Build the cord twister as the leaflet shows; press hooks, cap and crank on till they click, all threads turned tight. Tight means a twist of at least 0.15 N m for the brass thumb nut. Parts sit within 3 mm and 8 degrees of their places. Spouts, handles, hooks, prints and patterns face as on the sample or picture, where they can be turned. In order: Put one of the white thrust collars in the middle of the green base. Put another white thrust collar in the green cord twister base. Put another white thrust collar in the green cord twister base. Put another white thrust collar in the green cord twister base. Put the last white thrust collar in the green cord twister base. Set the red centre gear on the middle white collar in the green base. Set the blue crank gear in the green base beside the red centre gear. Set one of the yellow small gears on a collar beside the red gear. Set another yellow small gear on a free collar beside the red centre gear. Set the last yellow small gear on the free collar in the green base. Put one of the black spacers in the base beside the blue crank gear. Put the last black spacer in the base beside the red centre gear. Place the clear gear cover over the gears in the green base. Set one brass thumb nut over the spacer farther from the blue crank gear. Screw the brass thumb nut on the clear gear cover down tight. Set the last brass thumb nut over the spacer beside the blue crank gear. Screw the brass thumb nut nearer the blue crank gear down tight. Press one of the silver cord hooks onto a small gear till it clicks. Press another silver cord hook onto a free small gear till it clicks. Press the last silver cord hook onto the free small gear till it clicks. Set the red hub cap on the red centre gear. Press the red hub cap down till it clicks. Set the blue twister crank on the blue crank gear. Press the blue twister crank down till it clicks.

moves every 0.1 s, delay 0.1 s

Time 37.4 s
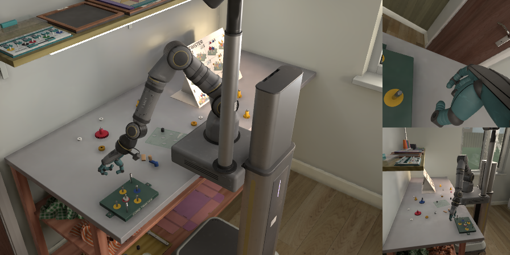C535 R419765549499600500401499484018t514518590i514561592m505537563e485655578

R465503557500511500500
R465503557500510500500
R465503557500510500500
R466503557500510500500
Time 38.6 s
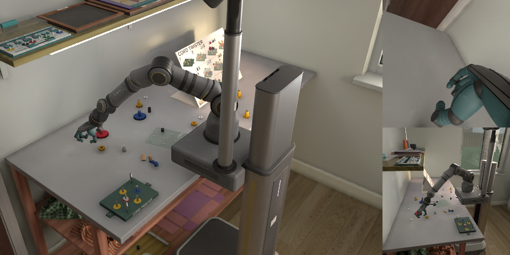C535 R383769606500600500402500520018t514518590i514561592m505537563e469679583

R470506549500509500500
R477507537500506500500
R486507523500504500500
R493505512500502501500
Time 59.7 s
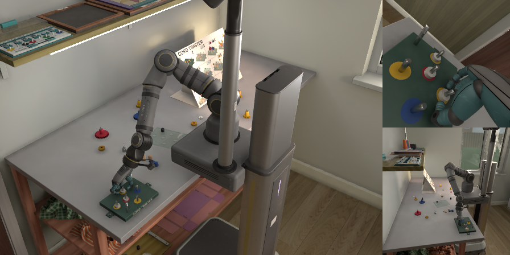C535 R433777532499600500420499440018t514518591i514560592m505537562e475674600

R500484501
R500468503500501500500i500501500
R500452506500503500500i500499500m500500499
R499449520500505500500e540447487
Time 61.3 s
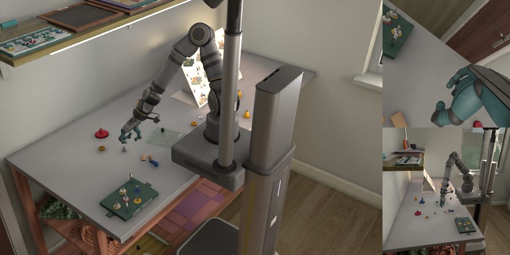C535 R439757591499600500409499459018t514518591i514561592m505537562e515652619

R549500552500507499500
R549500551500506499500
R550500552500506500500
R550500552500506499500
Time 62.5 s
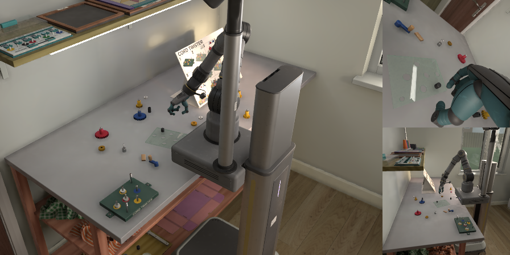C535 R491757646499600500402499480018t514518591i514561592m505537562e543649615

R549504551500506499500e504510513
R546513548500505500500e505516520
R541526542501505500500e504524528
R530535532e503527530
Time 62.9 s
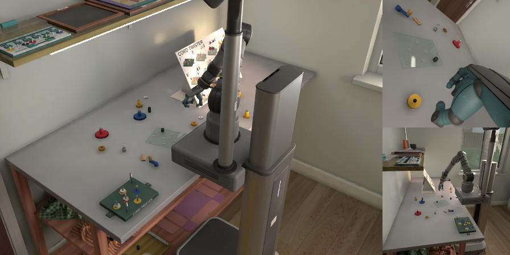C535 R505759660499600499401499485018t514518591i514561592m505537562e545654621

R517538519501502499500e500525527
R507530508e498519519
hold
R500507500
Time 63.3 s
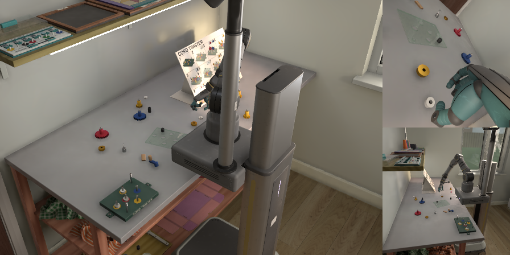C535 R511771667499600500401499487018t514518591i514561592m505537562e545661629

hold
hold
hold
hold
hold
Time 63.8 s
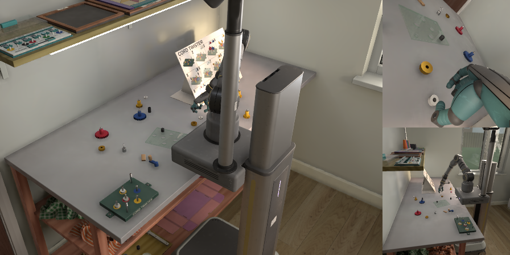C535 R511772667500600500401500488018t514518591i514561592m505537562e545661629

R499499500
R498499500
hold
R499500500
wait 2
R500506501
R500512501499501499500
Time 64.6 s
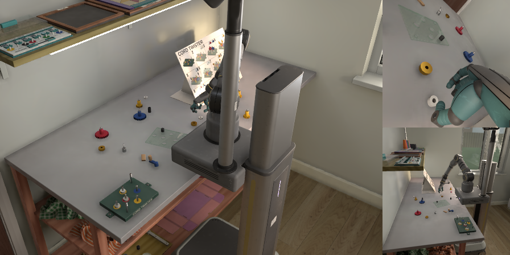C535 R510772667500600500401500488018t514518591i514561592m505537562e545662629

R500519502
R499522501
R499520501500500500500
R499515500
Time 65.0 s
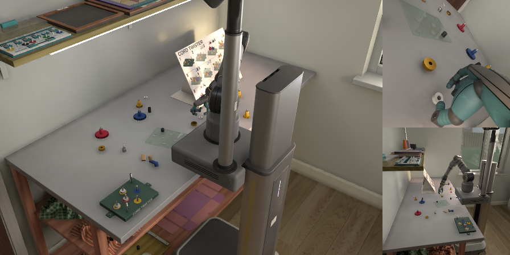C535 R510778667500600499401500488018t514518591i514561592m505537562e545666632

R500508500
R500504500
hold
hold
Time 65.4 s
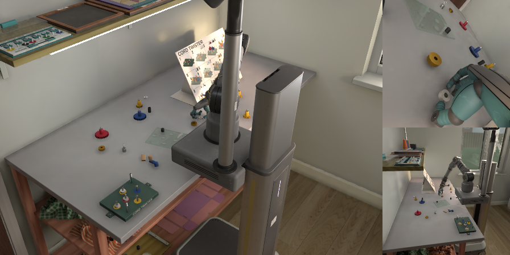C535 R510781667500600499401500488018t514518591i514561591m505537562e545668633

Rt500503500i500497500
Rt501505500i501495500
hold
Ri501495500
Rt500502500i500495500
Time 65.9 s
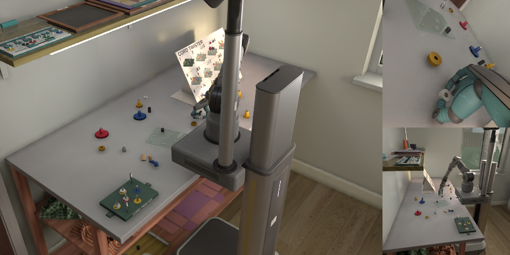C535 R510781667500600500401500488011t514522591i515556591m505537562e545668633

Rt500502500i500495500
Rt500502500i500495501
Rt500499500i500499500
Rt500500499m500500499
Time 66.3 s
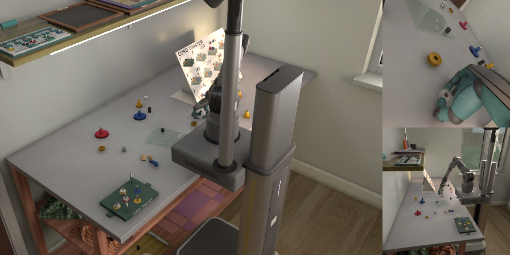C535 R510781667500600500401500488008t514523591i515552592m505536562e545668633

R500500500i500500499m500500498
R499498500t500503499i500498499
R498492498m500500498
R495484495500499499500
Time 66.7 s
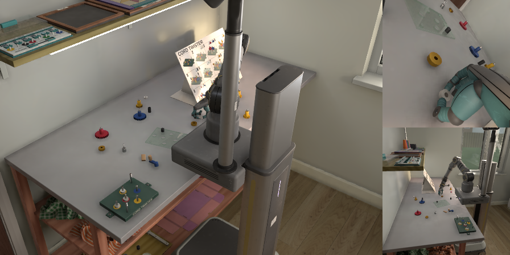C535 R510780667500600500401500488008t514524590i515552591m505537560e545667633

R485476483500497498500e492477485
R474471471500495497500t500501500m500500499
R463472458499494496500
R458477452498492495500
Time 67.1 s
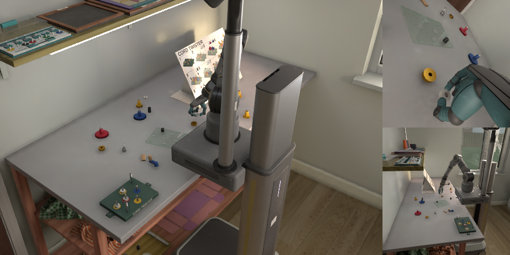C535 R504772659503600500401503484008t514524591i515552591m505537559e541658627

R455482448498492494500
R455484448498491494500e473478477
R455484447498492494500e474480475
R455483447498491494500e474482475
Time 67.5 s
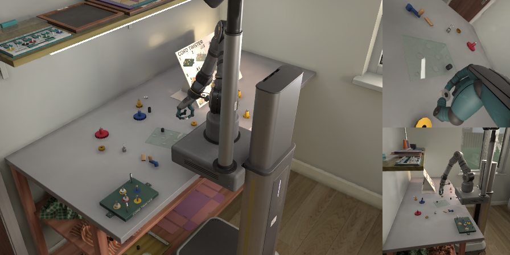C535 R487765639511599499404510473008t514524591i515552591m505537559e531650619

R456483446498492494500e473483473
R457483446498492495500e475485472
R459483445498492495500e477487471
R460483444498493495500e480489471
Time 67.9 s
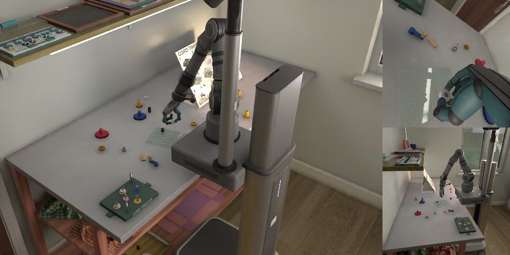C535 R475760623517599499408516465008t514524591i515552591m505537559e523644609

R462484442498493495500
R464485441499494496500
R466487439499494496500
R468488438499494497500
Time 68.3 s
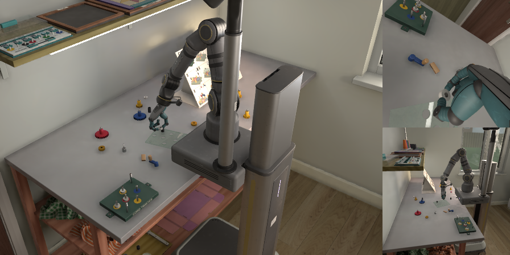C535 R463755603523597499412521458008t514524591i515552591m505537559e517642599

R469490437498494498500
R471493436498494499500
R474497435498494501500
R477500434498494502500
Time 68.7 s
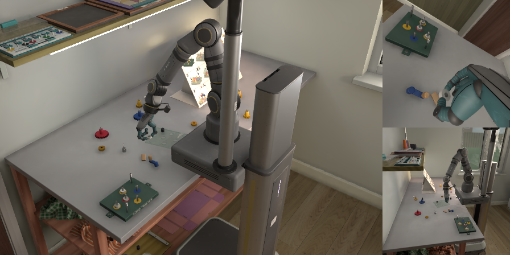C535 R453752581525597500415522452008t514524591i515552591m505537559e512641594

R480504433497495504500
R483507432497495506500
R487511432497495507500
R491513432498495508500
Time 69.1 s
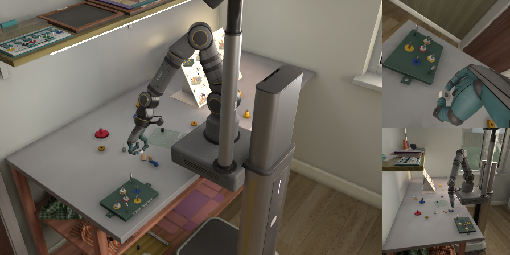C535 R447755555519598498418515445008t514524591i515552591m505537559e504644591

R496515432499496509500
R500516432500496511500
R504518433500496511500
R506520436500497511500
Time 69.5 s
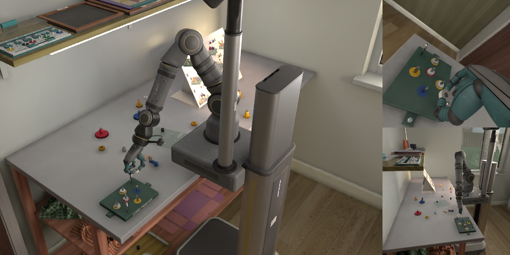C535 R447761532508600499419506441008t514524591i515552591m505537559e493649588

R506521449500498509500
R505520464501499507500
R503514482
hold
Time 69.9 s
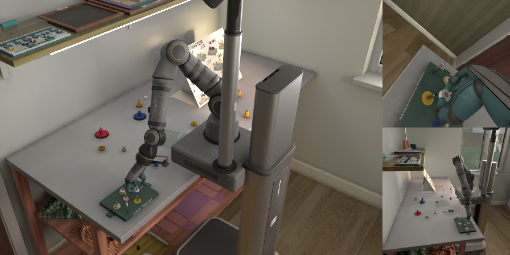C535 R448768520501600500420501440008t514524591i515552591m505537559e482658584

hold
R500500501
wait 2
R501502501
R501505501
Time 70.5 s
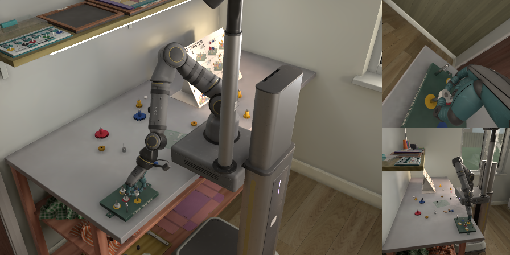C535 R448768520500600500420500440008t514524591i515552591m505537559e481659584

R501508501
R500509501
R500512501
R500515501e490513499
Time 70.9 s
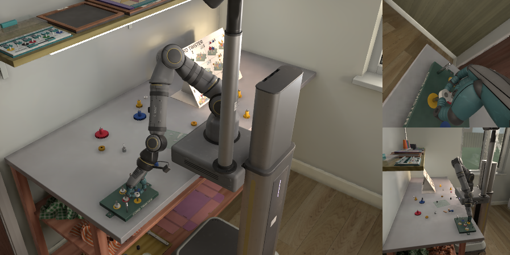C535 R448771520501600500420501440008t514524591i515552591m505537559e479662585

R500517501
R501516501500500501500
R501512501
hold
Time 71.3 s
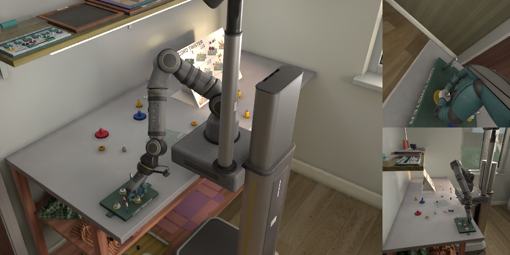C535 R448776520500600500420500440008t514524591i515552591m505537558e475667585

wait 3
Ri500499500
Rt500499500i500499500
Ri500501500
Rt500498500i500502500
Rt500497500i500503500
Rt499496500i499504500
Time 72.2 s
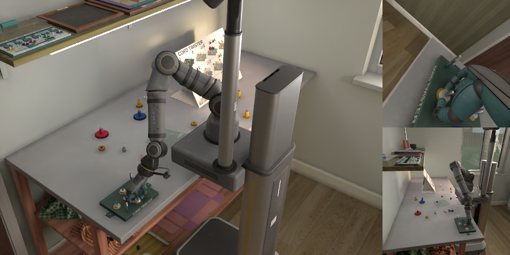C535 R448777520500600500420500440010t514522591i515553591m505537558e475668585

Rt499494500i499509500m500500502
Ri498509500
Ri499508500m500500504
Rt500501500i499505500
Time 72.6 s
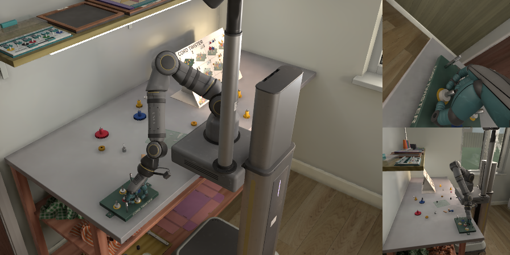C535 R448777520500600500420500440020t513517591i514561591m505537559e475667585

R500495501m500500504
R500487501m500500503
R500474500i500499500m500500503
R500460501i500497500
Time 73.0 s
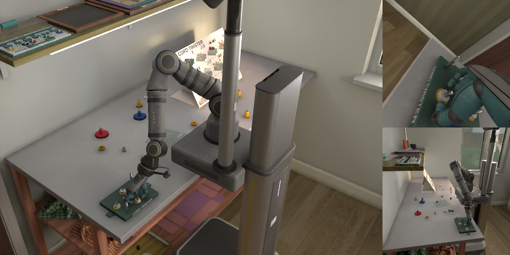C535 R448775520500600500420500440020t514518591i513565591m505537564e477664585

R500454501i500496500m500500499
R500459501m500500498
R501471501
hold
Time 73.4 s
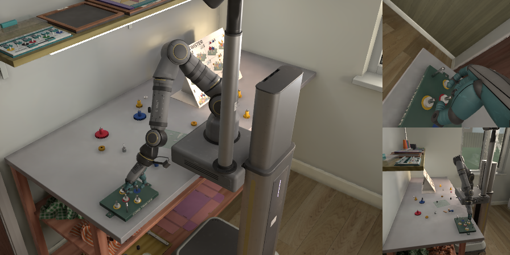C535 R448761520500600500420500440018t514518591i514561591m505537563e488652583

R500494501
R500498501
hold
hold
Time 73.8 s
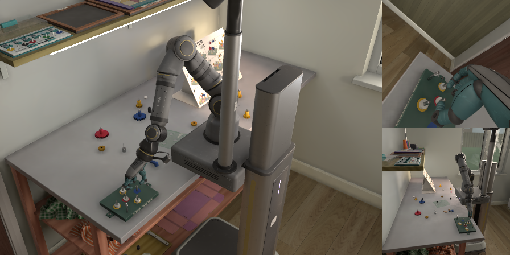C535 R448759520500600500420500440018t513518591i514561591m505537563e490651583

hold
hold
R500500502
Re502498497
R501500502
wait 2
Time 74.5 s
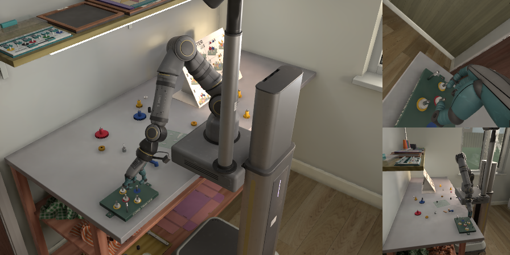C535 R448759520500600500420500440018t513518591i514561591m505537563e490651582

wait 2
R499500504501500500500
R497501510503502500500
R494503520506504500500e504497497
R491504531510507500500e506495496
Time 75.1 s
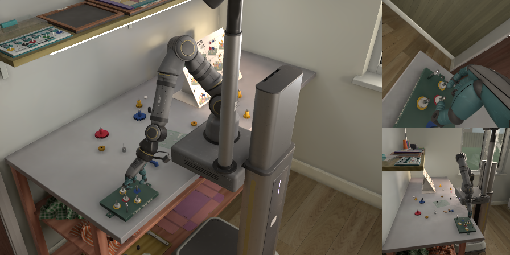C535 R448759522500600502419501441018t513518591i514561591m505537563e491650581

R488504543513510500500
R487503554516513500500
R488500563518516499500
R492497569519518497500e517490492
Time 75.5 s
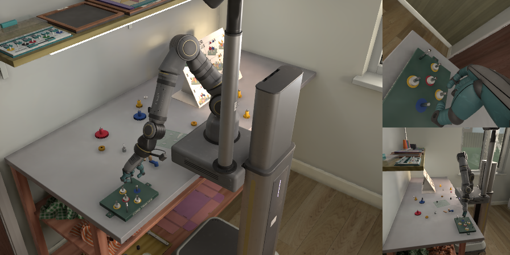C535 R443761539501598520412510454018t513518591i514561591m505537563e494648580

R496492573519519495500e520489492
R503487574518520493500e522488492
R509483571515521491500e523488494
R515480564510522489500e524489496
